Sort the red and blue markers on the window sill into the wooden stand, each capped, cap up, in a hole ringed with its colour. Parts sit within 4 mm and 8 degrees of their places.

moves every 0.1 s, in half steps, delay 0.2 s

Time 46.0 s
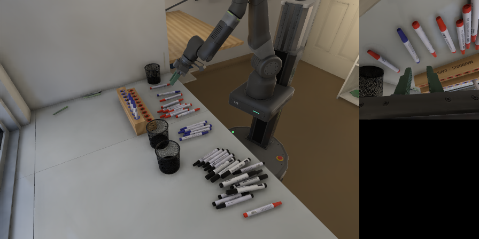C541 R484652503441580488514495401028e568529504

R508522509506486498500
R501516504
R500508500
hold
hold
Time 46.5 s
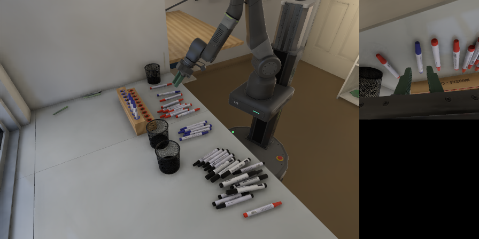C541 R486657506443581485525500403028e563531506

R486514496
R472530492
R468538490
R472534492501500502500
R482528494
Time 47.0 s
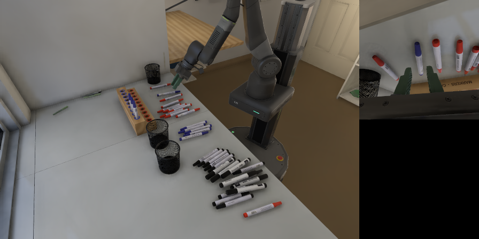C541 R481662505443581485525500403028e555534504

R490522495
R496512498
R500506500
hold
hold
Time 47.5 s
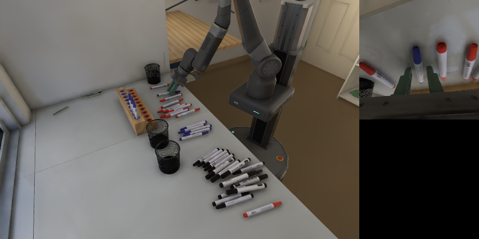C541 R477668504443581486525500403028e549538502

R503498500500500500472
hold
hold
hold
hold
hold
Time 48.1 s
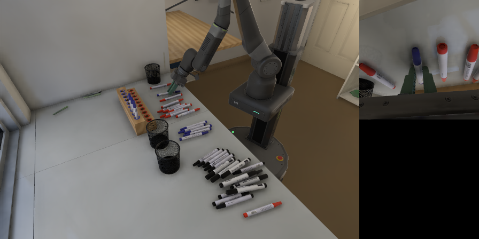C541 R477668504443581486525500403012e549538502

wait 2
R502490499
R500476497
R499458490496506501500
R497446481491516502500
R491448471487526500500
R485456460483532496500
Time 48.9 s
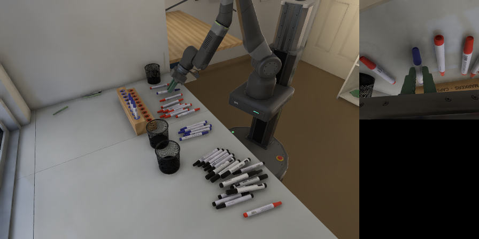C541 R477662502442580486521498402012e556534501

R479464457481534493500
R482468457479534491500
R484472459477532491500
R482474460475532489500
R482478463474532488500
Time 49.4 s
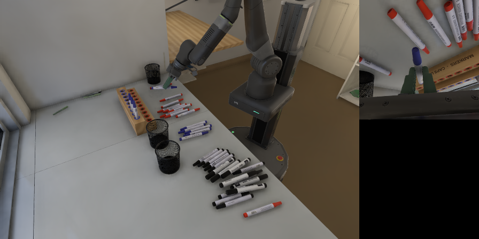C541 R472651492443581490490481402012e563531496

R482478463475530489500
R482478466475530489500
R480478467474530488500
R481478469473528486500
R480478470473526486500
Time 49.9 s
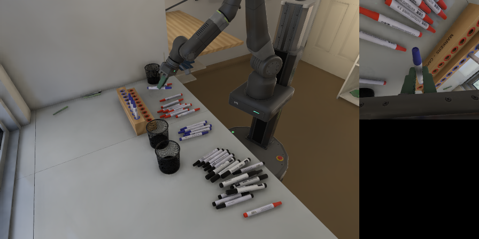C541 R466644481449585485456459420012e563531494

R478480471471526485500
R480480473471526485500
R480480473473526484500
R480480473472524482500
R479480476470524483500
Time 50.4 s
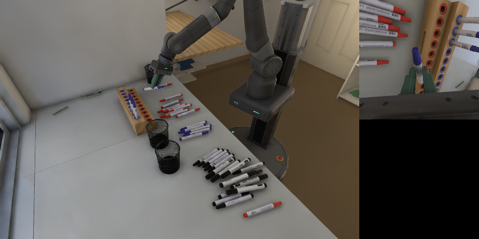C541 R460639473456586475434450444012e560533494

R478480477470522483500
R478482477470522481500
R476482478470520481500
R478484480470518481500
R478484480469518479500
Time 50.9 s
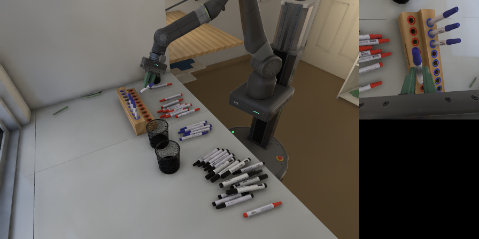C541 R453634466465584458414453478012e553536495

R476486478469518476500
R475486479469516476500
R475488479469514476500
R475490482469512476500
R473492481468510477500
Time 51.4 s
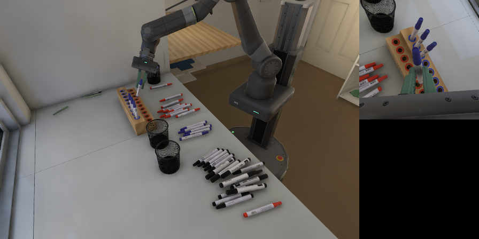C541 R446631461474577442405469502012e543542497

R473494481469508476500
R476498481473506478500
R479504484476504481500
R482510489483502486500
R488514492491502492500
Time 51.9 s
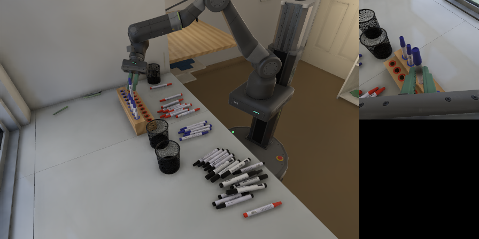C541 R438630455484563424401494516012e531552499

R496510495
R502506499
hold
hold
hold
